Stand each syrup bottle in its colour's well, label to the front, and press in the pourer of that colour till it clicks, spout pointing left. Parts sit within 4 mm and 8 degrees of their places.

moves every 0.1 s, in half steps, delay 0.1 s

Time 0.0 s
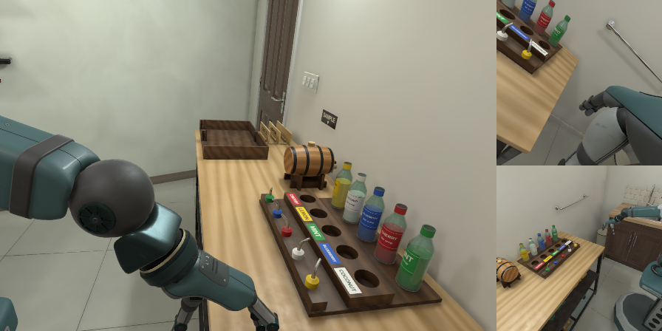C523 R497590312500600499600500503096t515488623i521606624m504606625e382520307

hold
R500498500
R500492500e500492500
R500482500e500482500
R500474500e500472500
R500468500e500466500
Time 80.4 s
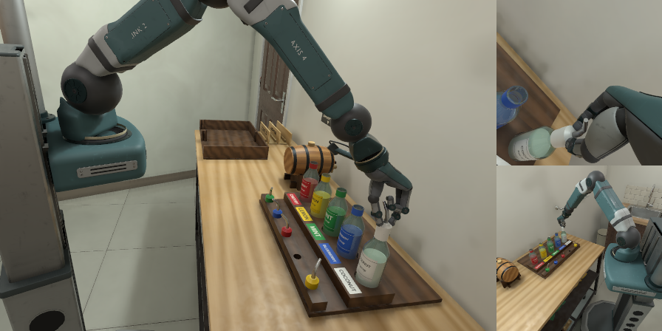C523 R581583379504598479599499512005t514532623i516561625m507544568e485476393

R497446501t499500500i499500500m500500501
R491424512495490502500i500501500m500500501
R481430527486478508500t501498500i500503500m500500502
R466468553475452516500t501498501m500499503
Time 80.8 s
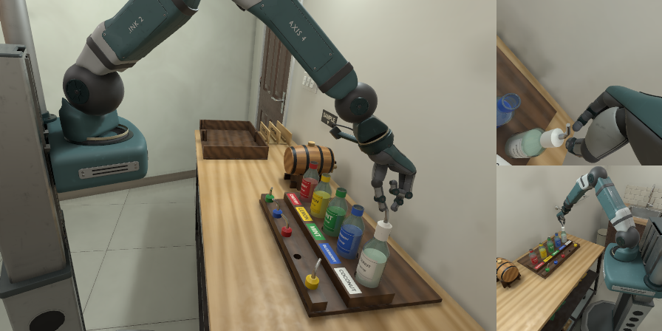C523 R580572380502597477599501516005t513533623i516561625m507544568e480471394

R451506576463430522500t501498501i499502501m500499504
R441524586459418523500
R437526589459412523500t501499500i500501500m499500502
R436528587460410521500m499500502
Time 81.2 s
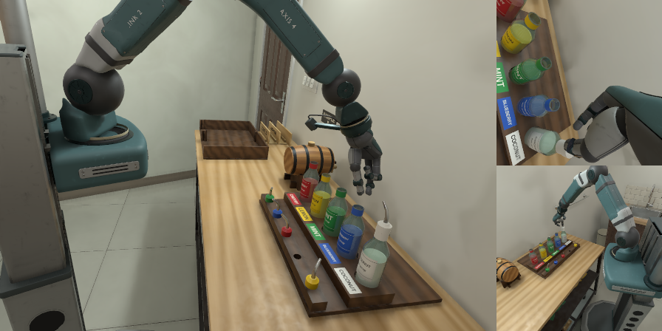C523 R572572392505590457583521552008t514530624i515564626m507543572e476466401

R435528584462410520500
R434530582465410519500
R434530577467410519500
R433532573469408518500
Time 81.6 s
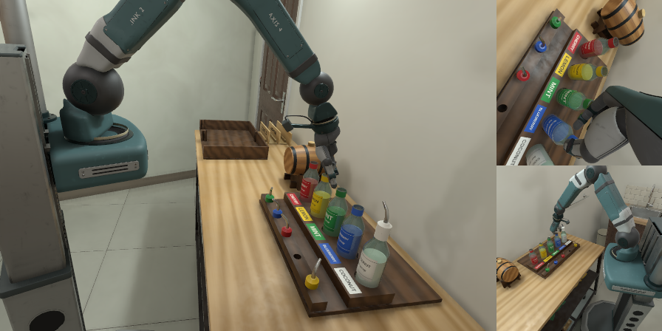C523 R557578411530577443525551582009t515530624i516564625m506543574e472463408

R432536570472408517500
R431540568475408516500
R429542562475408514500
R431544557480408514500
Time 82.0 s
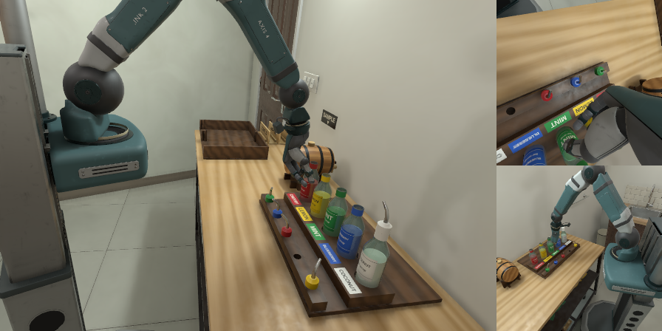C523 R546584423553572454473565571009t515530624i516564625m506543574e470462415

R434542554482408514500
R441542548481410516500
R448540540485414516500
R456550530488422515500
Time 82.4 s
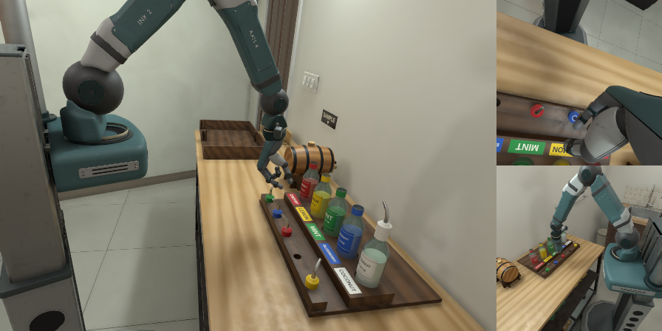C523 R533593435566573484432568528009t515530624i516564625m506543574e470463422

R464558520490434513500
R477550510494454510500
R489534502497470507500
R494518498499486504500
